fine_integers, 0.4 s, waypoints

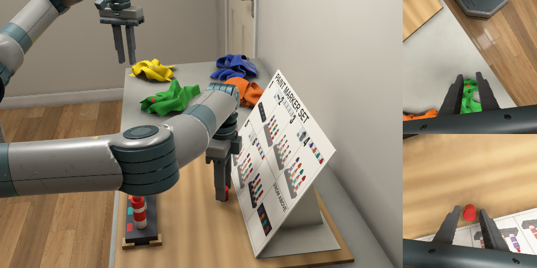R 669 -70 41, 0 0 -100, 45 89 0, 42. L 456 396 243, 0 0 -100, -87 50 0, 27. Camera 496 -974 746, 12 86 -50, 99 -16 -4
66947,-6961,4065,7330,30545,-50,4178,45554,39623,24326,15715,-27183,3,2720

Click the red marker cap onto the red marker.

66911,-7038,3988,7511,30469,-60,0,45592,39644,24301,15716,-27183,4,2720
